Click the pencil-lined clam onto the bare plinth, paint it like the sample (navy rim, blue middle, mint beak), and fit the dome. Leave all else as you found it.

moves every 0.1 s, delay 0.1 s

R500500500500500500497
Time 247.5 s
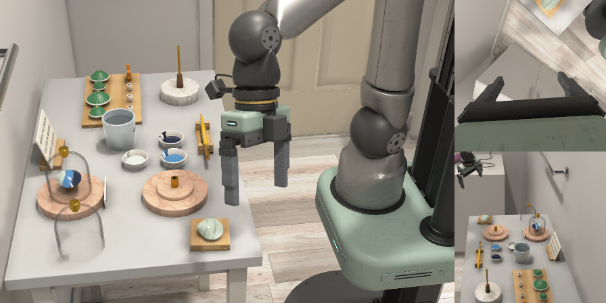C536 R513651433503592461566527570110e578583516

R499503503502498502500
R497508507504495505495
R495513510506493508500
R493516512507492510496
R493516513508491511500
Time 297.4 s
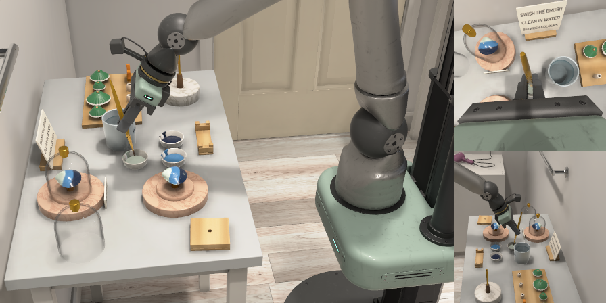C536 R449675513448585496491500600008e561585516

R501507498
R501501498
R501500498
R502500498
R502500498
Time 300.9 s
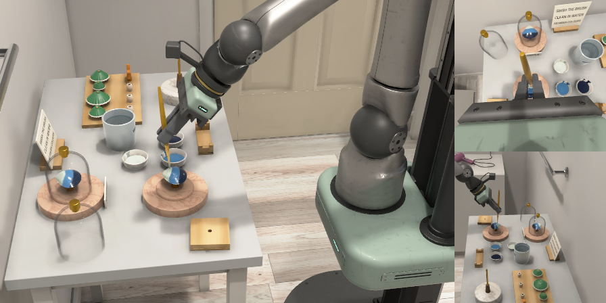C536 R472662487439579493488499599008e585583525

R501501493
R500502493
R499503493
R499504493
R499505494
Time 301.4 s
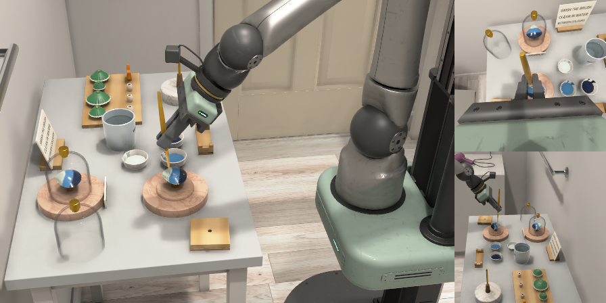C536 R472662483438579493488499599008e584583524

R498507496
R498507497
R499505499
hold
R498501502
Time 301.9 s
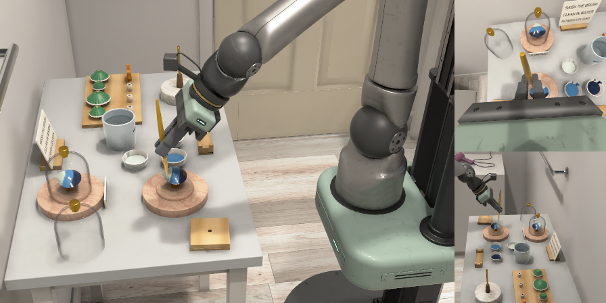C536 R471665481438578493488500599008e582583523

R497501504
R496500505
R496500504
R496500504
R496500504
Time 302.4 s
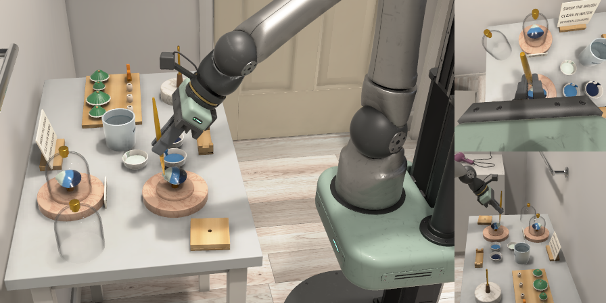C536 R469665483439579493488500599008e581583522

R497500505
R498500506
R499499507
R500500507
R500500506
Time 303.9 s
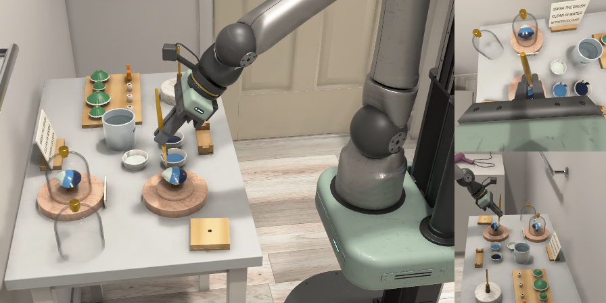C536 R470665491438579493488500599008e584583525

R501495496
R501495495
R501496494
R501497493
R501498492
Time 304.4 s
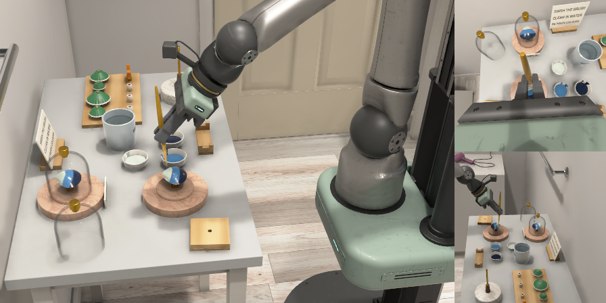C536 R470662489438578494488499599008e584583525

R500500492
R500501492
R501501492
R501501492
R501502492
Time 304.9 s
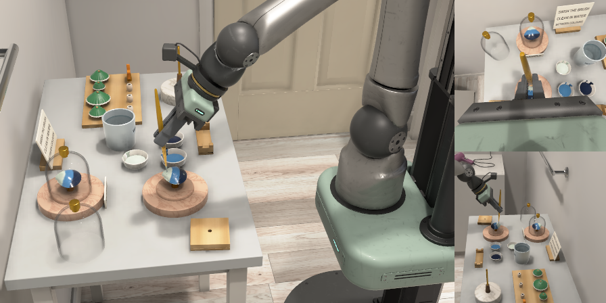C536 R470662485438579493488499599008e583583524

R501503493
R499503497
R496503501
R495502504
R496501506
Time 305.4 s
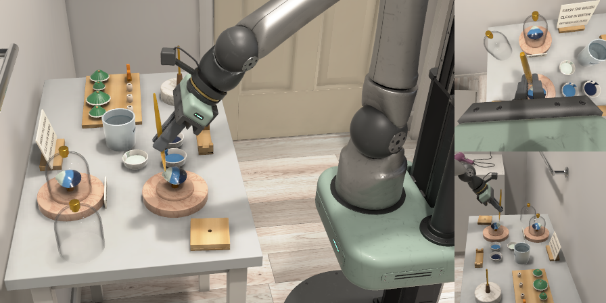C536 R470663483439579493488500599008e582583523

R498500507
R499500508
R499501508
R500501508
R502501507
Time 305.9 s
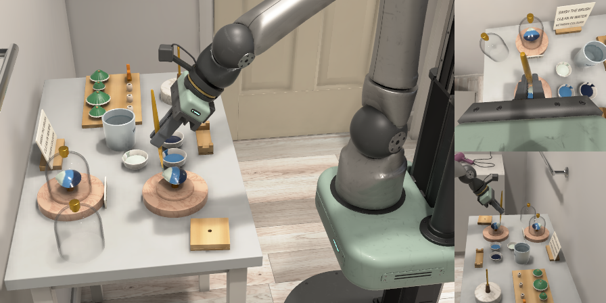C536 R468663487438578492488500599008e582583523

R503501507
hold
R501499502
R501489504
R501479509
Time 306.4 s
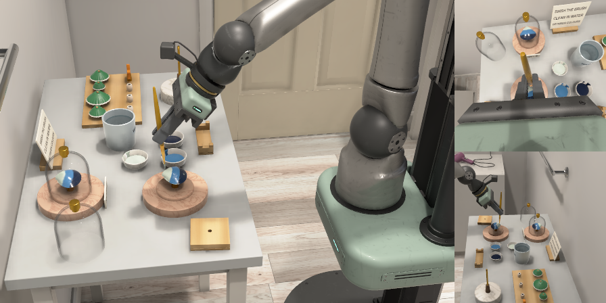C536 R469663490439579493488500599008e583583524

R501481515
R502488519
R501495513
hold
hold
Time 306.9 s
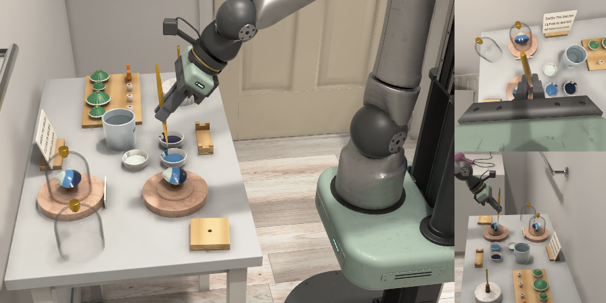C536 R470656496439579493488500599008e588583528

hold
R493499509
R485500518500501499500
R477500526500502498500
R472500532500503498500
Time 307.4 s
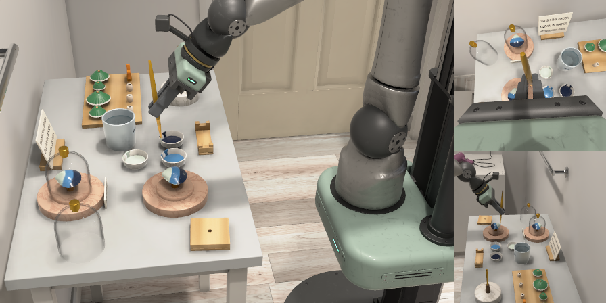C536 R466656502440579493489500599008e586583528

R468500537500504497500
R467500538501504497500
R467500539501503498500
R468501539500503498500
R471507535500503498500
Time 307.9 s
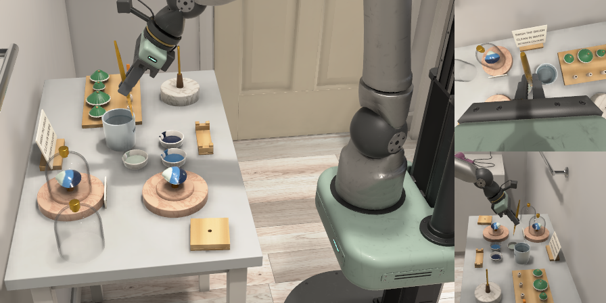C536 R448656522444583497495500600008e571583520

R475513528501502498500
R486518517
R495522506500501500500
R496524501
R493523499
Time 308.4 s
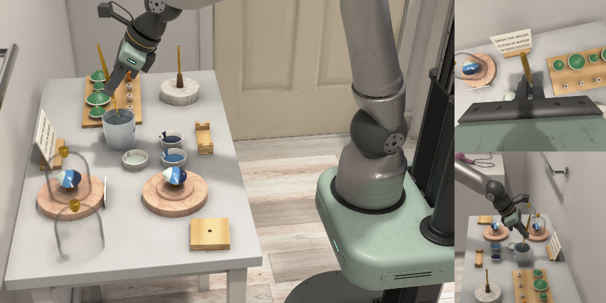C536 R440665533446584499498500600008e556586515

R496514494
R503505489
R510500493
R514499502
R510500509
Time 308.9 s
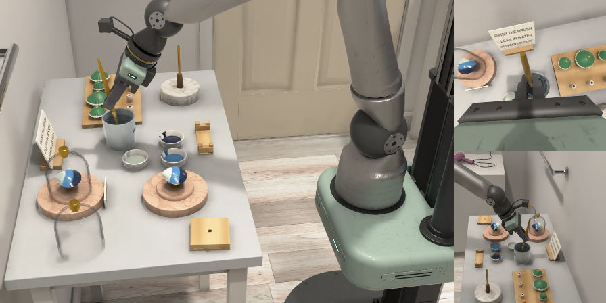C536 R442670530445584499499500600008e556586515

R503500513
R494501513
R488500508
R486500498e487505492
R489500490
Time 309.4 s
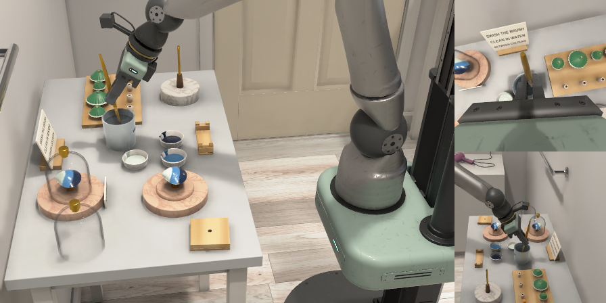C536 R438670535446584499499500600008e552587514

R497499486
R506500487
R512500493
R514500501
R511499510
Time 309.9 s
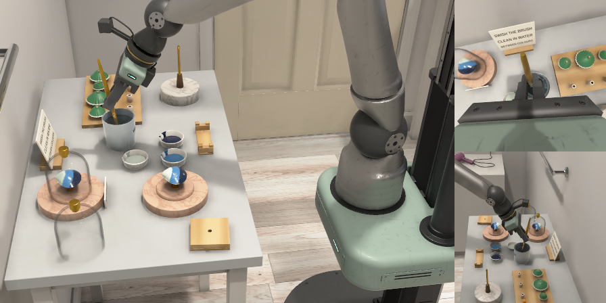C536 R440670530445584499499500600008e554587513

R503500514
R494501513
R488500507
R486500498
R489500491
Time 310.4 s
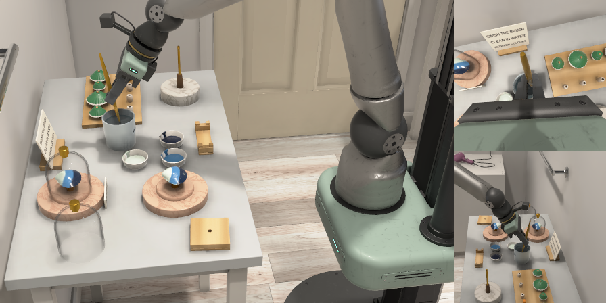C536 R439670535446584499499500600008e553587515

R497500486
R506500487
R512500493
R514500502
R511500509
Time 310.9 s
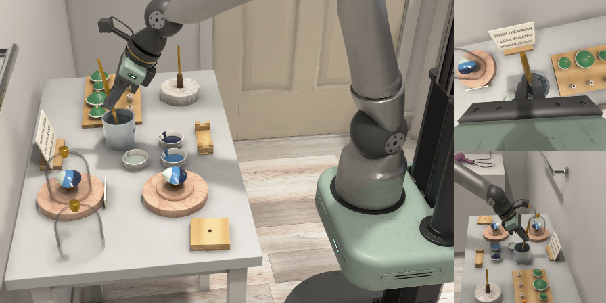C536 R440670530445584499499500600008e554587513

R504500514
R494500513
R487500507
R486500498
R489500491
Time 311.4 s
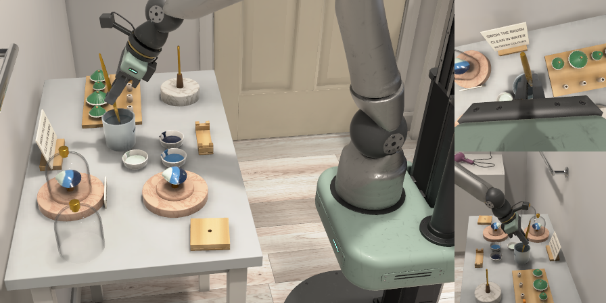C536 R439670535446584499499500600008e553587515

R497500486
R506500487
R513499493
R514500501
R510500509
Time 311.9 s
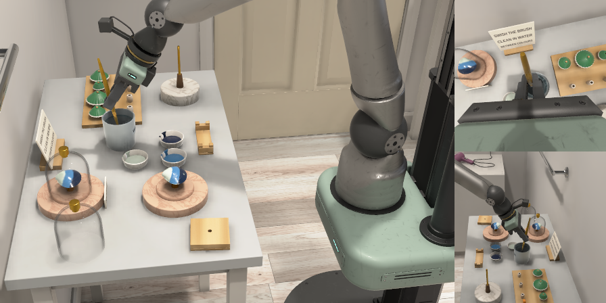C536 R441670530445584499499500600008e556586514

R503498514
R496490507
R491482497
R493478496
R497479499
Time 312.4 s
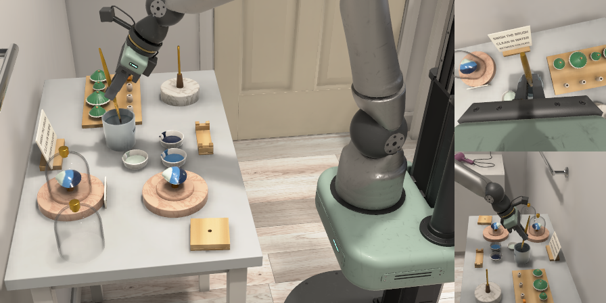C536 R440663532446584499498500600008e556586515

R500479500
R500482500
R500489500
hold
hold
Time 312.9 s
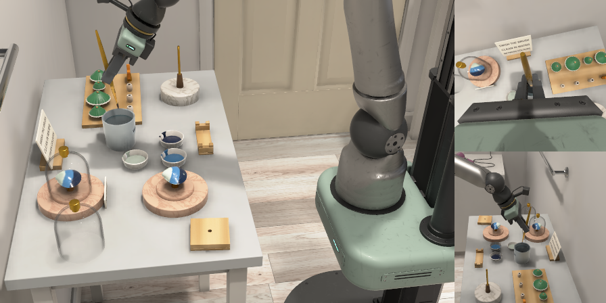C536 R440656532446584499499500600008e558586516

hold
R507503500496504495500
R515506500492509491500
R517507500491511489500
R518508499491511489500
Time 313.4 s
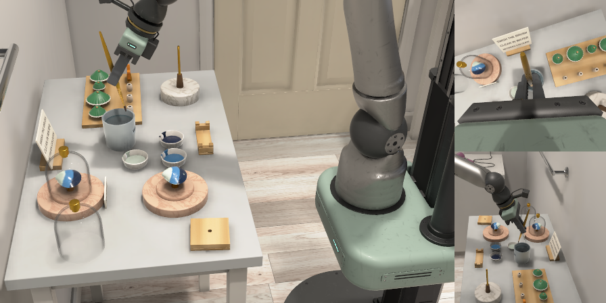C536 R444657532453588497508507599008e558586516

R517508499491511489500
R517508500491511489500
R517508499491511489500
R517508499490511489500
R517508499490511489500
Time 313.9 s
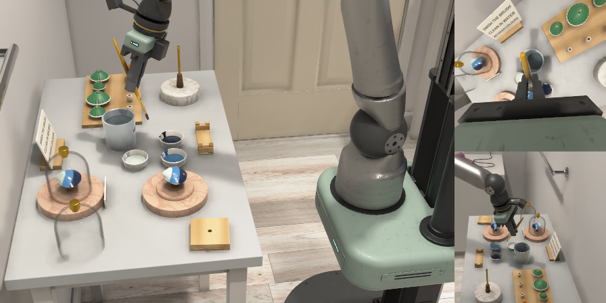C536 R454662532472595488533522592008e556586515

R516508499491511489500
R517507498491511489500e494502496
R517508498491511489500
R516508498491511489500
R516508499491511489500
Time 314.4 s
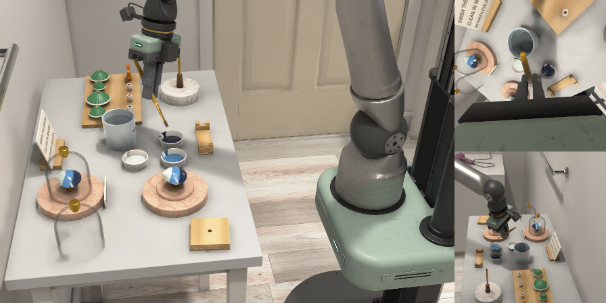C536 R463666531488596475557527578008e553587515

R516508499491511489500
R516508498491511489500
R516509498491511490500
R516509498490511490500
R516508498490511489500
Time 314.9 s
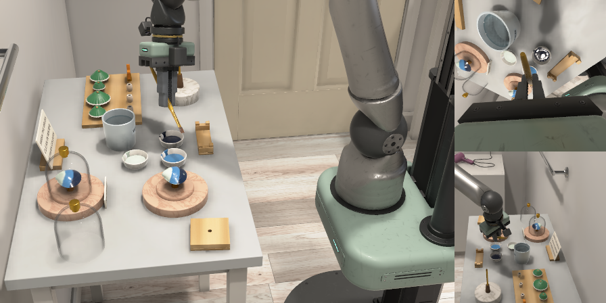C536 R472671530499591459577526558008e550588516

R516508499491511489500
R516509498491511489500
R515509498491511489500
R515509499491510489500
R516509499491511490500
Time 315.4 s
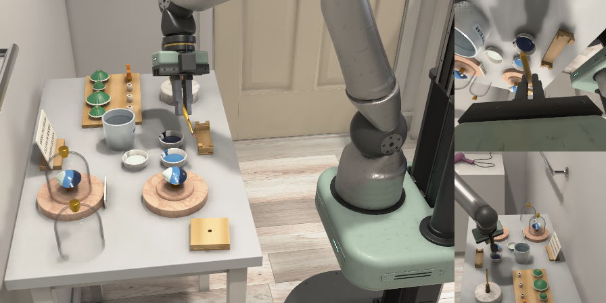C536 R480675528507583445591518538008e546589517

R515510498491511490500
R515510498491511489500
R515513499491511489500
R514516499491510490500
R509521499494507493500
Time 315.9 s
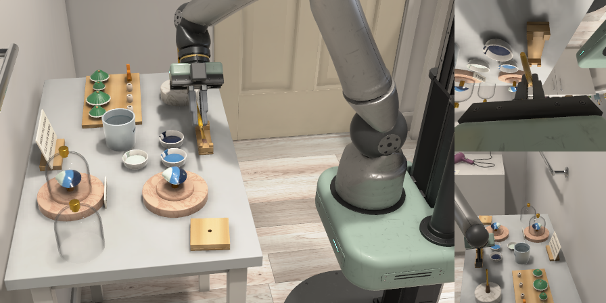C536 R489683528509569428599503514008e540592519

R505525499497503497500
R502521500
R500515501
R500508500
hold
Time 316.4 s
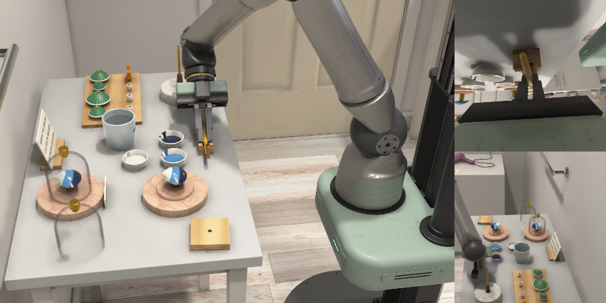C536 R490692527508567426599500512008e533595519

hold
hold
R500500500500500499524
hold
hold
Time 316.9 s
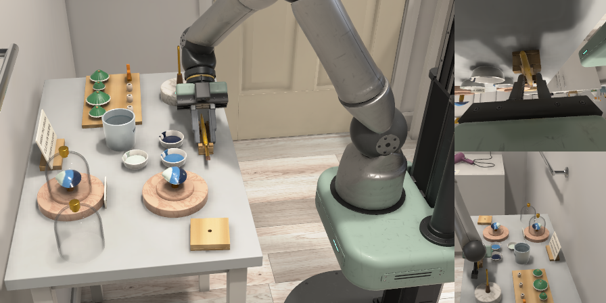C536 R491692527509567426599500512033e533596519

hold
hold
hold
R499490504
R498480507501500501500
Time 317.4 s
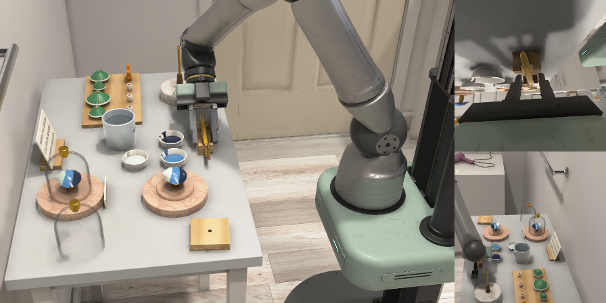C536 R491692528509567426599499512032e533596519

R495476503502496504500e515492497
R492477494504492507500e517491494
R488483485506490510500e520491492
R488490479507489512503
R487493477507488512500
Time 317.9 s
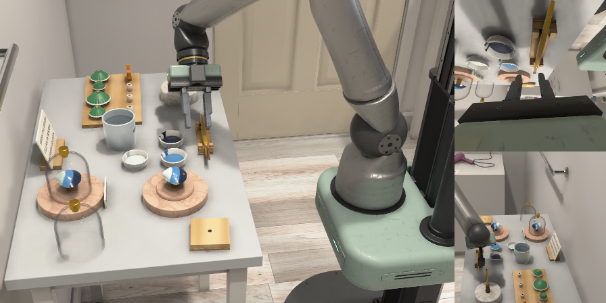C536 R486681525509573433597510524034e541591518

R487493478506488512500
R487493478507488512500
R487493477507488512500
R487493477507488512500
R487494478507488512500
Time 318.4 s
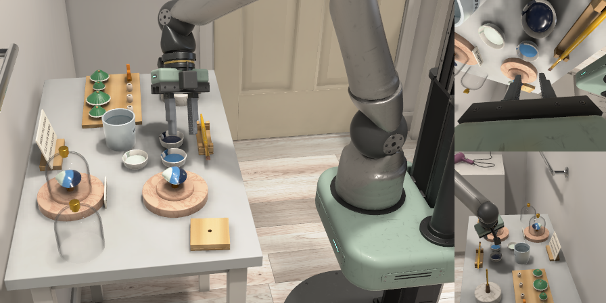C536 R478677511505584446582527550035e552588514

R487494478507488512500
R486494478506488512503
R487494478506488512500
R487494479507488512500
R487495478507488512500
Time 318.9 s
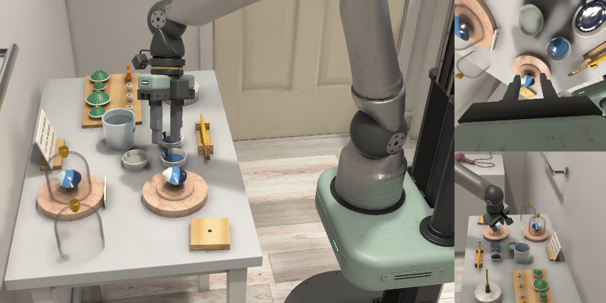C536 R472674500497590457563535569038e555587513

R486495478507488512500
R486494478507489512500
R487494478507489512500
R487494478507488512500
R486495479507488512503
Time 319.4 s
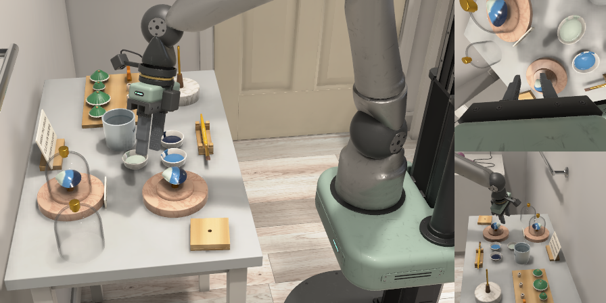C536 R463670487484593468534535587038e558586510

R486496478506488512500
R486495478506488512500
R486494478507488512500
R486495477507488512500
R486495477507488512500
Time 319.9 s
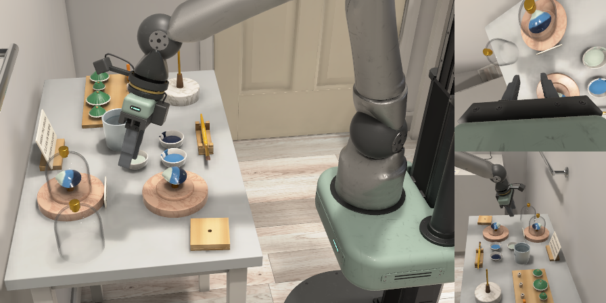C536 R455668475469592475506528596041e558587506

R486495477507488512503
R486495477507488512500
R486495476507488512500
R486495476506488512500
R485495476506488512500
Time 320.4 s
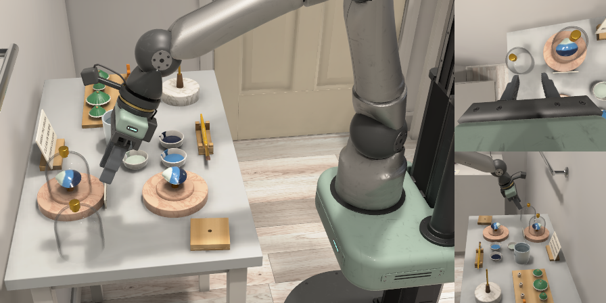C536 R448665463456587478481514597044e557588502

R485496476507488512500
R487496477506489511500
R492497486504494507500
R497499495501498503500
R500499500
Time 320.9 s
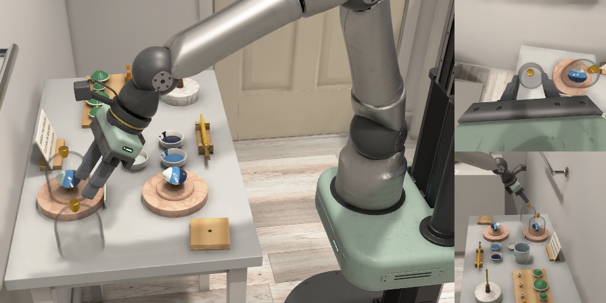C536 R442663453445581478463500593044e555589497

hold
hold
hold
R496506499
R492512497
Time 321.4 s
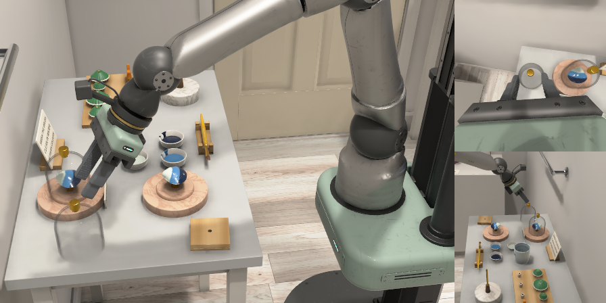C536 R442663453445580478463500593044e555589498

R489517495e489507487
R489517495
R491514496
R493510498
hold
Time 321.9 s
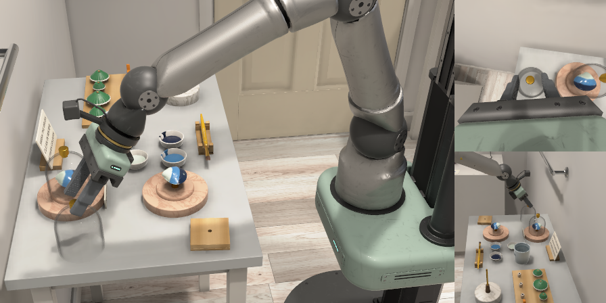C536 R436671451445581478463500593044e549592493

R499502500
hold
R500500500500500500460
R500500500500500500460
R500500500500500500460
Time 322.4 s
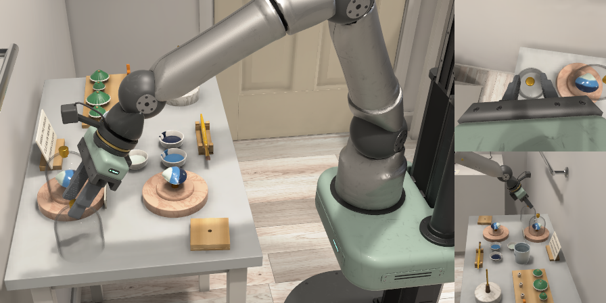C536 R436672451445580478463500593024e548593492

R500500500
hold
hold
hold
hold
